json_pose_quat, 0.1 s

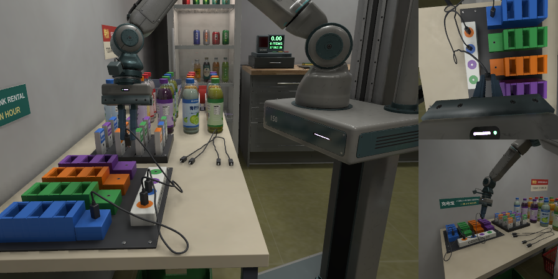R 597 -58 140, 11 25 -96, 93 -36 1, 12. Base. Camera 706 685 357, -38 -87 -30, -92 40 0
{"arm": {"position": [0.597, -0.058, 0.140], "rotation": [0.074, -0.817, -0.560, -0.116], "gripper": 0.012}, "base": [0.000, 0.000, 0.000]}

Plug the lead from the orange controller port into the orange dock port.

{"arm": {"position": [0.614, -0.060, 0.125], "rotation": [0.120, -0.807, -0.548, -0.183], "gripper": 0.000}}
